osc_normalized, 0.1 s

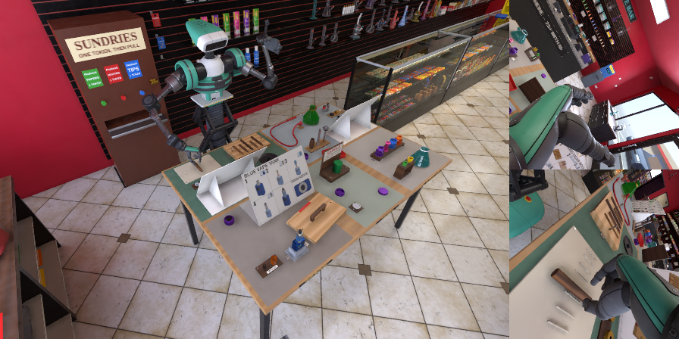R 409 -408 51, 34 -1 -94, 3 100 0, 15, tips 15 26 125, 15 67 126, 6 44 74, -10 40 66, -22 39 59. L 449 179 687, 56 -82 14, -83 -53 18, 96, tips 15 12 123, 21 -106 124, 4 -106 125, -13 -107 122, -28 -104 102. Base. Camera 1730 -935 1136, -61 46 -65, 62 79 -2

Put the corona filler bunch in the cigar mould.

[0.000, 0.000, -0.013, 0.000, 0.000, 0.000, 0.69, 0.000, 0.000, 0.000, 0.000, 0.000, 0.000, 0.000, 0.000, 0.000, 0.000, 0.000, 0.000, 0.000, 0.000, 0.000, 0.000, 0.000, 0.000, 0.000, 0.000, 0.000, -1.00, 0.000, 0.000, 0.000, 0.000, 0.000, 0.000, 0.000, 0.000, 0.000, 0.000, 0.000, 0.000, 0.000, 0.000, 0.000, 0.000, 0.000, 0.000]
